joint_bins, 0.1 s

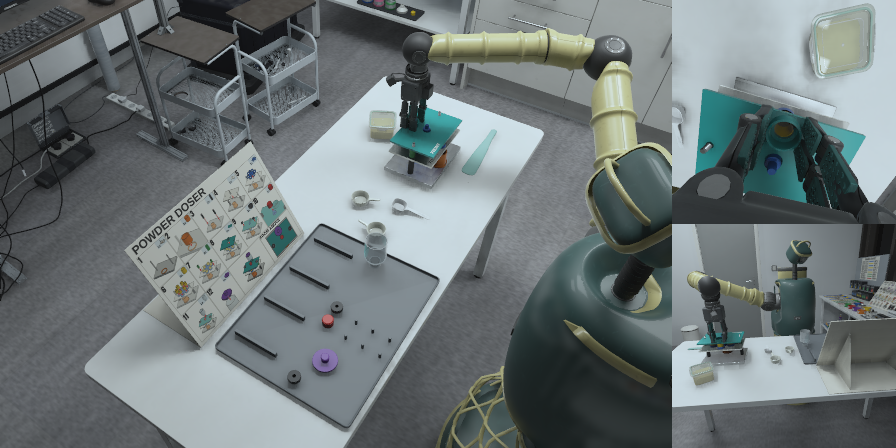R joints 137 59 48 98 -68 -89 29, 715 -449 139, -2 0 -100, 1 -100 0, 39. Torso joints 386. Base. Camera 160 798 1185, 37 -55 -75, -84 -55 -1

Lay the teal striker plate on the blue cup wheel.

128 128 128 128 128 128 128 115 128 128 128 128
